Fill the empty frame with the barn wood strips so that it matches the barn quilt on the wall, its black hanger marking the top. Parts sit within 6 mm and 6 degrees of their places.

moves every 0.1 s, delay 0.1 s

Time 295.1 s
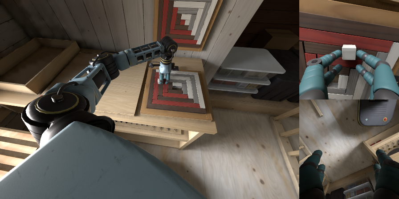C556 R608585227500600500421500562112t519434631i519566631m481566631r481434631e601552153 L522621373500600500498500600029t518522632i519477631m481477631r481523631e455569336 E538555

Lt500499500i500501500m500505500r500495500
Lt500500499m500505500r500495500
Lm500505500r500495500
Li500501499m500505500r500495500
Lm500505500r500495500
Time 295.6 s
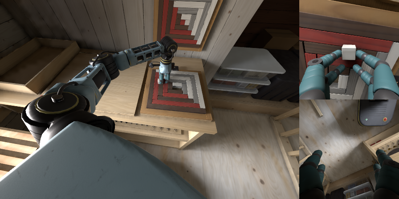C556 R608585227500600500421500562112t519434631i519566631m481566631r481434631e601552153 L522621373500600500498500600028t518521631i519477632m481484631r481516631e455569336 E538555

Lm500505500r500495500
Lm500505500r500495500
Lm500505500r500495500
Lm500505500r500495500
Lm500505500r500495500
